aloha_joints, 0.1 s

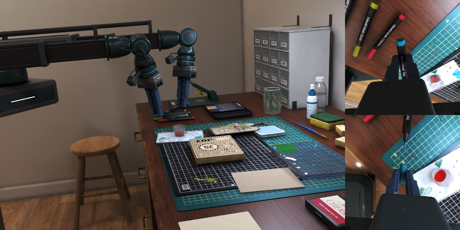R joints -48 146 159 8 -80 -41, 522 414 72, 1 23 -97, 100 -2 1, 11. L joints 42 108 137 10 -100 47, 526 549 73, -1 -24 -97, 100 -3 0, 12. Torso joints 566. Camera 1335 -531 381, -60 76 -25, 79 60 -7
[0.740, 0.108, 0.137, 0.177, -1.740, 0.815, 0.15, -0.845, 0.146, 0.159, 0.147, -1.389, -0.722, 0.13, 0.566]

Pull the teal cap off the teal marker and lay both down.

[0.738, 0.109, 0.138, 0.171, -1.747, 0.783, 0.00, -0.846, 0.148, 0.161, 0.146, -1.389, -0.721, 0.00, 0.566]
